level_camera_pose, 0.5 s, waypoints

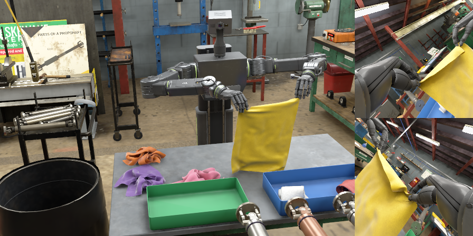R 257 607 1593, 43 76 -48, 51 -64 -57, 0, tips 16 43 104, 17 54 106, 3 39 106, -11 41 102, -23 42 92. L 498 567 1622, -31 76 -57, 36 65 67, 0, tips 13 -34 105, 21 -40 105, 3 -40 106, -10 -38 103, -24 -40 92. Base. Camera 1735, -2 37 93, 100 4 0
R564652648543576452551436443000t500500500i500500500m500500500r500500500l500500500 L625642655469576443536565567000t500500500i500500500m500500500r500500500l500500500 B500500500

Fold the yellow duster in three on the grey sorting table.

R563666663532587463558451435000t499513494i500492498m501495497 L623657671477587457541549577000t502482493i495509496m501506497r500499500l500499500
